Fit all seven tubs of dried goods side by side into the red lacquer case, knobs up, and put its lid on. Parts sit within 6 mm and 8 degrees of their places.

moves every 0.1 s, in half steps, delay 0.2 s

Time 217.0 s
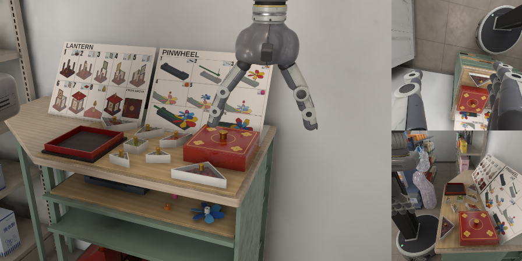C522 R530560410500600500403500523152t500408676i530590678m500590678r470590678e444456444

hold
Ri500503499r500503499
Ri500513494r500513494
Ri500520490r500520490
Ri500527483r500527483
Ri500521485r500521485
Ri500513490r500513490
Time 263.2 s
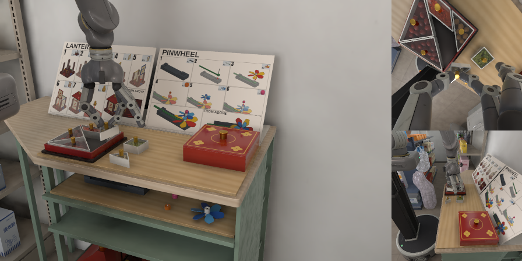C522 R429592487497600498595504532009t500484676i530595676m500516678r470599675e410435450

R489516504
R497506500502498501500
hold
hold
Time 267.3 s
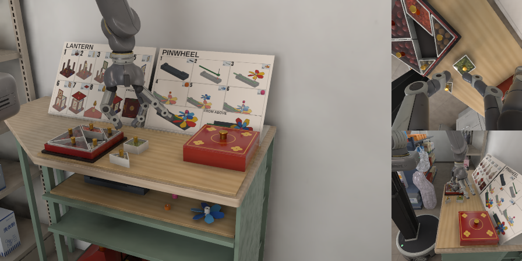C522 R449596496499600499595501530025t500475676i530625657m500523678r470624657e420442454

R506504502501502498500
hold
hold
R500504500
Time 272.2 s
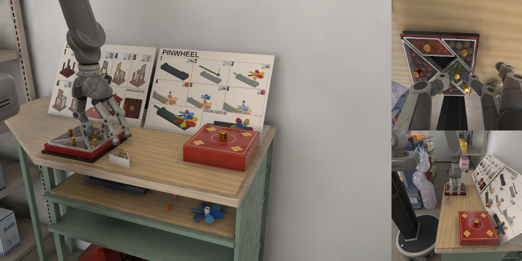C522 R421605499499600499593501462009t500483676i530595676m500515678r470594676e404444467

hold
R500500500t500503499m500494498
R500502500t500499500m500499500
Rt500499500m500502500
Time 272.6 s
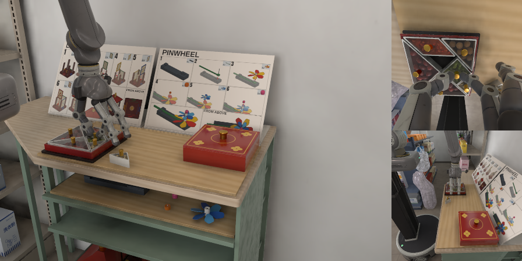C522 R420605499499600499593501462009t500483676i530595676m500515678r470594676e404444468

Rt500498500m500503500
Rt500497500m500504500
Rt500493500i500508496m500506500r500509496
Ri500517491r500517491
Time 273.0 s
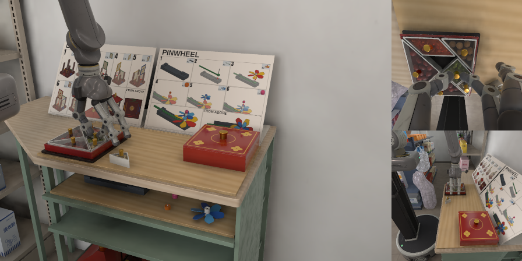C522 R420605499499600499593501462014t500481676i530595676m500518678r470594676e404444468

Rt500496500i500517490r500517490
R500498500i500516489r500516489
R500488500i500514490r500514490
R501476498r500510492
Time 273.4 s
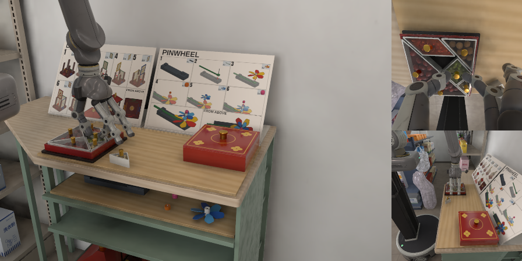C522 R420605499499600499593501462025t500475676i530609669m500523678r470609669e404444468

R501464498i500506495r500506495
R504458495
R513468485500500500500
R527484473i500503497r500505496
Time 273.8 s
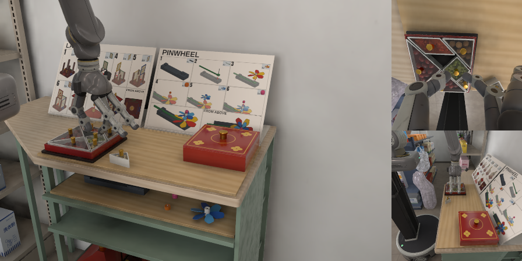C522 R421599499499600500593501462025t500475676i530623659m500523678r470621660e401439462

R544496456500502500500i500504496
R556500442r500502498
R564500433
R565500432500502497500i500503497e543494463
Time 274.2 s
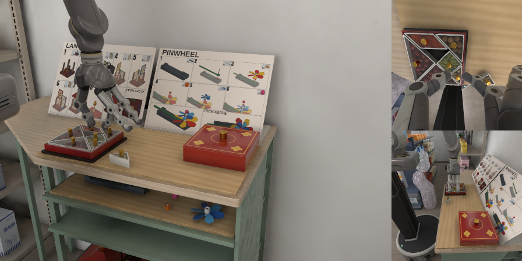C522 R428596491499600500592501462025t500475676i530622660m500523678r470625657e406437456

R558500439e536496465
R548500449e528498474
R532506467e520504486
R519510482e515506498
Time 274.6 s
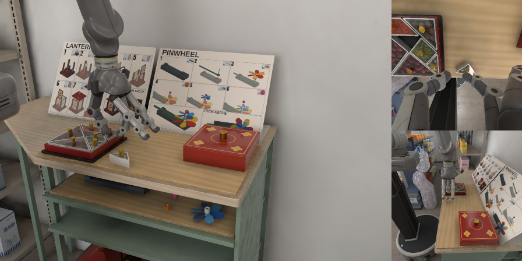C522 R440596479500600500592500461025t500475676i530621660m500523678r470624657e413436450

R508508491
Ri500503497
hold
R500500500
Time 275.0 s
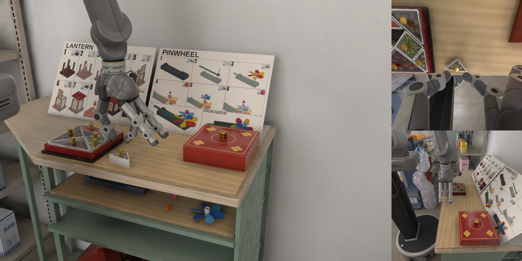C522 R445597473500600500592500461025t500475676i530621660m500523678r470624657e416437448

R500504500i500503497
R500518500
R500534500i500503497
R502536501i500503497
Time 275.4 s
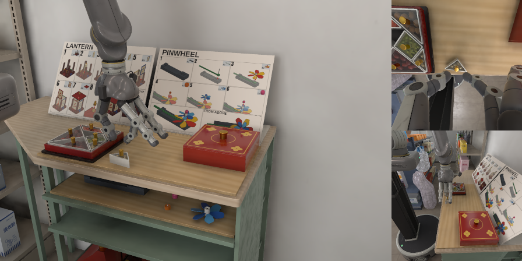C522 R445597473500600500592500461025t500475676i530620661m500523678r470624657e417437448

R502530501t500505500i500506495m500495500
R500522500m500494500
R500514500t500506500m500494500
R500508500t500506500m500494500
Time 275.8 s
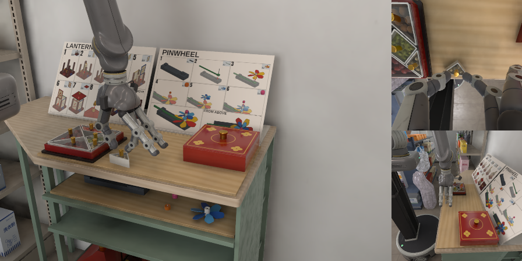C522 R445605473500600500592500461021t500477676i530620661m500521678r470624657e422443453

Rt500505500m500494500
Rt500502500m500494500
Rt500503499m500495498
Rt500506497i500497503m500491495r500495504
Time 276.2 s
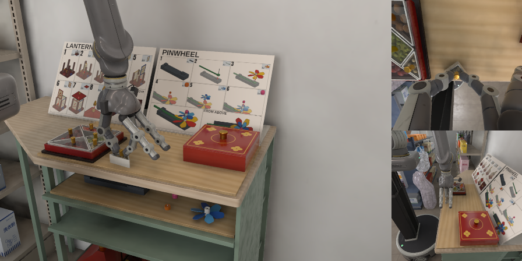C522 R445607473500600500592500461011t500482676i530624657m500516679r470624657e423443454

Rt500508496i500492507m500489494r500493506
Rt500507497i500491508m500489495r500492506
Rt500508498i500491507m500488496r500492506
R500496500i500492506r500492506
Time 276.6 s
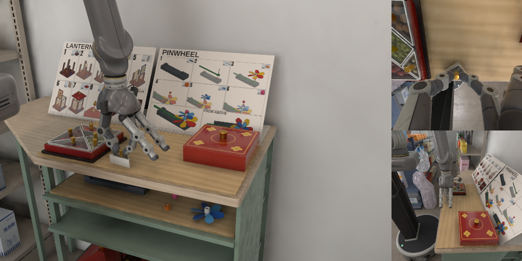C522 R445607473500600500592500461009t500483676i530620662m500515678r470619662e423443454

R500486500i500493505r500492505
R497470500500498500500t500507497i500494504r500492505
R493444505500486500500r500492505
R489426512500470500500i500497502r500492505
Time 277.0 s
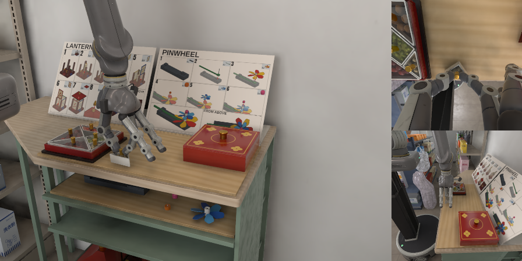C522 R445605473500600500592500461009t500483676i530611668m500515678r470610668e422442453

R483434520500450500500i500497502r500492504
R478454526498432499500
R472476532498418499500r500496502
R470492535497410500500r500496502
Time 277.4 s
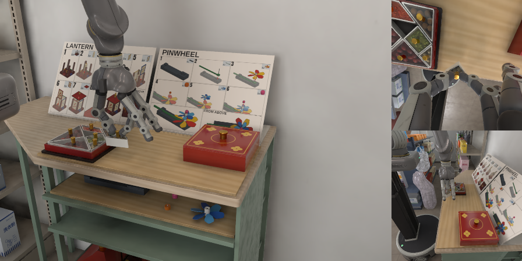C522 R442591477501600501599499490009t500483676i530606672m500515678r470599674e411433444

R470500535497408500500
R468502536497408500500
R468500536498408499500
R468498536498410499500
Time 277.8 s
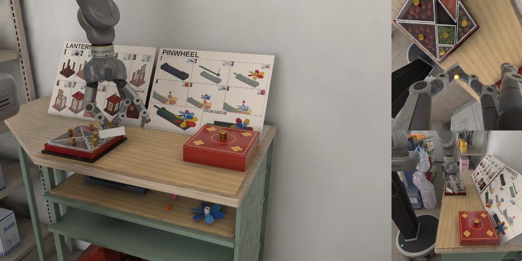C522 R436589483502600500588499548009t500483676i530605672m500515678r470595676e411432444

R470500535497410500500e513508503
R470500535497410500500e517508505
R470500535497410500500e515508508
R468500536497410500500e512510511
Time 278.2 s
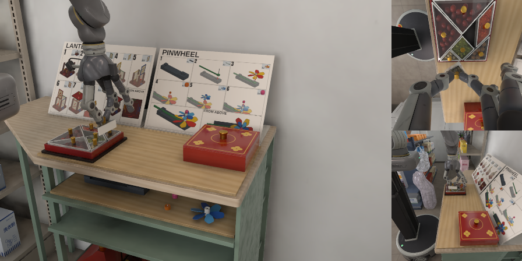C522 R429589491503600499534500594009t500483676i530605672m500515678r470595677e412434445

R467500535497408500500e514512512
R468500533496408499500e514512512
R470500535496408499500
R470502535497412500500
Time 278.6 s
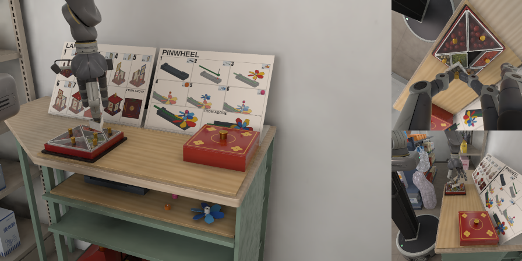C522 R421589500504600499456503590009t500483676i530605672m500515678r470595677e416437448

R472514532497420500500
R478526526497432500500
R484532518497454500500
R489528512500474500500
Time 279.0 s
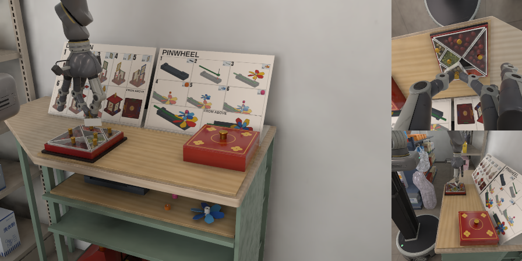C522 R415591507505600499411505544009t500483676i530605672m500515678r470595677e419441453

R495516506500488500500
R498504499500496500500
R501500498
R500500500
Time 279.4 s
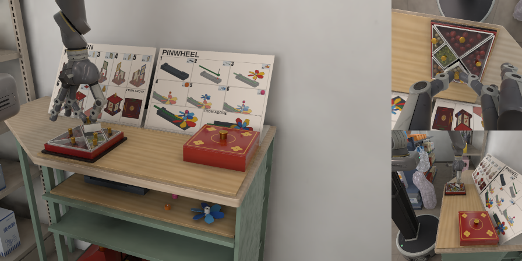C522 R413596509505600498404505527009t500483676i530605672m500515678r470595677e421444457

hold
R500502500500496500500
R501506498500494500500
R501510498
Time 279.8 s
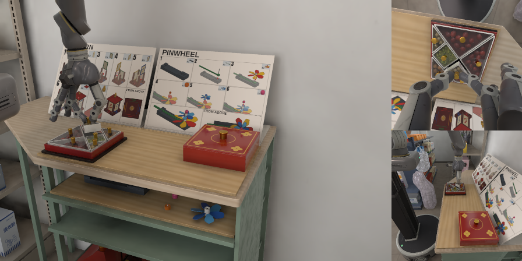C522 R413596509505600499404505527009t500483676i530605672m500515678r470595677e421444457

R500512500
R500516500
R501520498
R501520498
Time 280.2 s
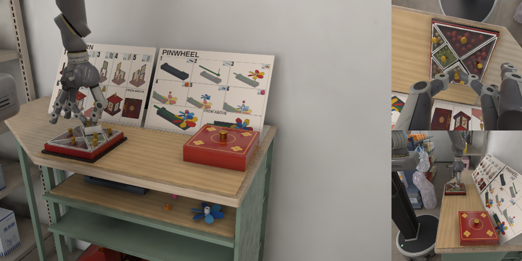C522 R413598509505600499403505524009t500483676i530605672m500515678r470595677e421445458

R499518502
R499516502
R500512500
R500506500
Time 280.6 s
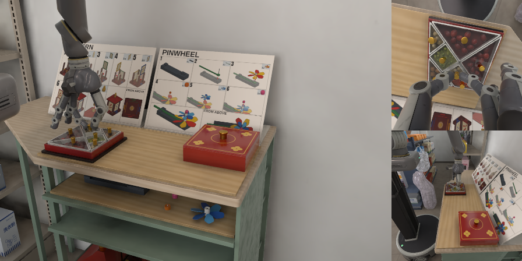C522 R413603509505600499403505524009t500483676i530605672m500515678r470595677e422449462

R500504500
hold
hold
hold
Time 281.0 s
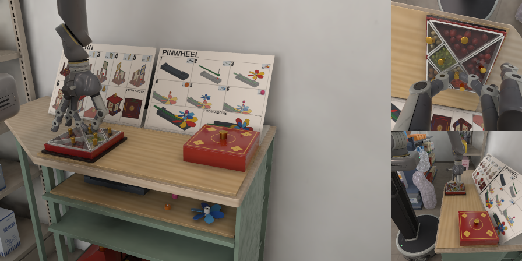C522 R413604509505600499403505524009t500483676i530605672m500515678r470595677e422449463

R500500500t500506498m500491497
R500502500t500502499m500497499
Rt500499500m500501500
Rt500498500m500502500
Rt500497500m500503500
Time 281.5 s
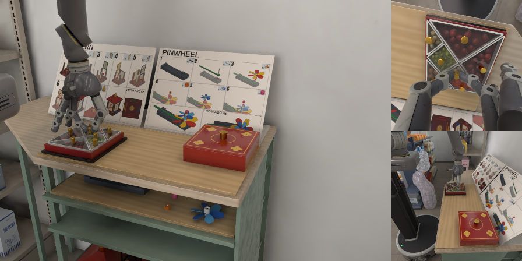C522 R413605509505600499403505524010t500482676i530605672m500515679r470595677e422449463

Rt500496500m500504500
Rt500493500i500510493m500508500r500515492
Rt500495500i500515489m500506500r500519489
Ri500514489m500505500r500519489
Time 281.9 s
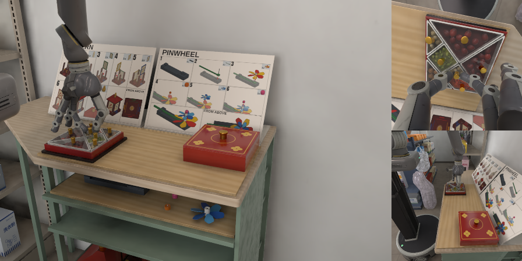C522 R413605509505600499403505524019t500477676i530607671m500520678r470598675e422449463

R500498500t500498500i500510492m500504500r500516489
R500488500t500495500i500507494m500507500r500511491
R500474500m500505500
R504452498m500502500r500505496
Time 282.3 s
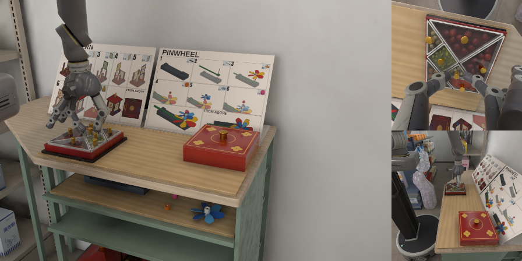C522 R413604509505600499403505524030t500473676i530622659m500526678r470620661e422449463

R510436498
R529446494502502501500
R549466490502504501500
R576486487499508502500
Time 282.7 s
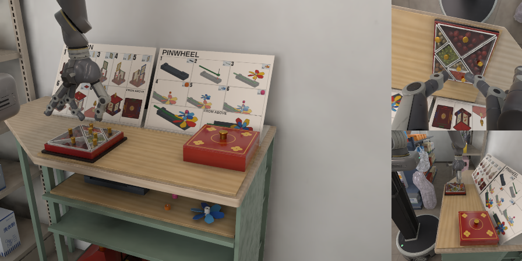C522 R415593509505600500403505524036t500470676i530624657m500529678r470624658e421443456

R597496484499510502500e546510466
R606500479500510503500e551514463
R609500479502510501500e546516463
R609500479500510500500
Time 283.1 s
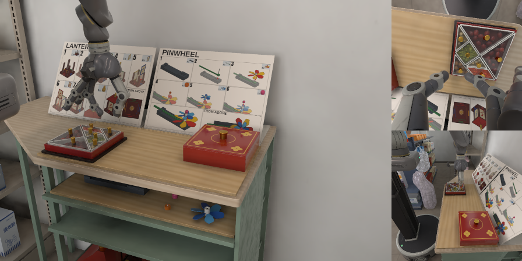C522 R436590505503600499405504531036t500470676i530624657m500529678r470625657e430443445

R611500480500510500500
R611500480500510500500
R609500479502512501500
R608500480502512501500
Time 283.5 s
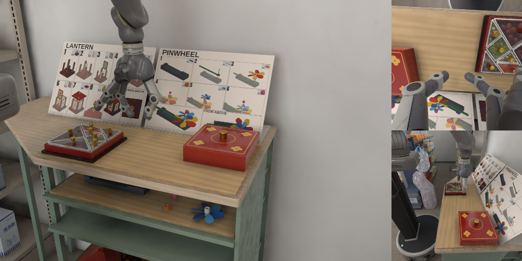C522 R458590501503600499407503537036t500470676i530624657m500528678r470625657e437446439

R609500481500510500500
R611500480500510500500
R609500479500510500500
R609500479501510498500e540540482
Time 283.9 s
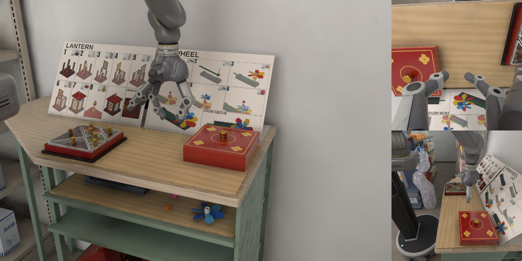C522 R485590496501600500411501546036t500470676i530624657m500528678r470625657e448455433

R606500479501510498500
R595500482500510500500
R581500486500508500500
R557502489501506498500
